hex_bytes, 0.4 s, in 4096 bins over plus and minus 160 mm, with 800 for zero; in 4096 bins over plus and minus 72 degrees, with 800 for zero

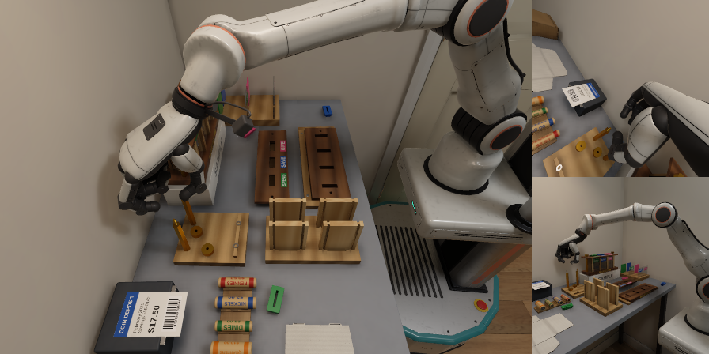R -195 443 344, -5 100 -2, -88 -5 -47, 20, tips 24 38 155, 24 96 157, 9 62 106, -14 57 94, -30 55 85. Base. Camera 620, -2 73 68, 100 3 0

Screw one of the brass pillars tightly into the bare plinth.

81983984F800800800DAB800800800800800800800800800800800800800800800800800800
